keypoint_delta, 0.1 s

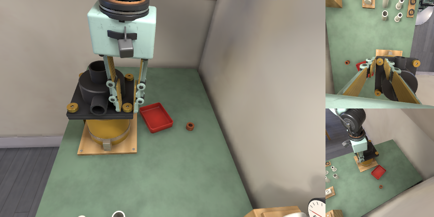R -65 355 377, -2 100 2, -100 -2 -2, 35. Camera 581, 7 70 71, 100 -9 0

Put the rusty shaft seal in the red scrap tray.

R501474500
